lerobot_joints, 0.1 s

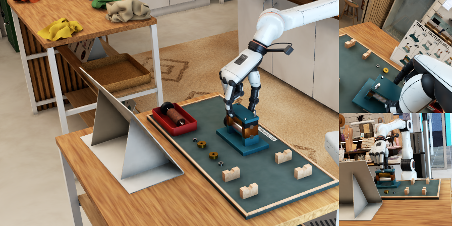R joints -6 -10 107 -1 54 -32, 568 115 132, 0 5 -100, 95 31 2, 31, tips 22 31 177, 21 102 178, 9 64 89, -13 61 80, -31 59 72. Torso joints 334. Camera 970 1722 994, -9 -88 -46, -99 14 -8
{"j1.pos": -5.9, "j2.pos": -10.1, "j3.pos": 107.5, "j4.pos": -0.9, "j5.pos": 54.0, "j6.pos": -32.1, "grip.pos": 23, "thumb_x.pos": 21.6, "thumb_y.pos": 30.5, "thumb_z.pos": 176.7, "index_x.pos": 21.0, "index_y.pos": 102.5, "index_z.pos": 178.2, "middle_x.pos": 9.2, "middle_y.pos": 63.8, "middle_z.pos": 89.1, "ring_x.pos": -13.4, "ring_y.pos": 60.5, "ring_z.pos": 79.6, "little_x.pos": -30.9, "little_y.pos": 59.1, "little_z.pos": 72.3, "t1.pos": 333.8}

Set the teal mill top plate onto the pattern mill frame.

{"j1.pos": -5.9, "j2.pos": -10.3, "j3.pos": 104.3, "j4.pos": -2.7, "j5.pos": 57.9, "j6.pos": -32.3, "grip.pos": 27, "thumb_x.pos": 21.6, "thumb_y.pos": 25.5, "thumb_z.pos": 176.7, "index_x.pos": 21.0, "index_y.pos": 106.5, "index_z.pos": 178.2, "middle_x.pos": 9.2, "middle_y.pos": 62.8, "middle_z.pos": 91.1, "ring_x.pos": -14.4, "ring_y.pos": 59.5, "ring_z.pos": 81.6, "little_x.pos": -30.9, "little_y.pos": 58.1, "little_z.pos": 74.3, "t1.pos": 333.8}
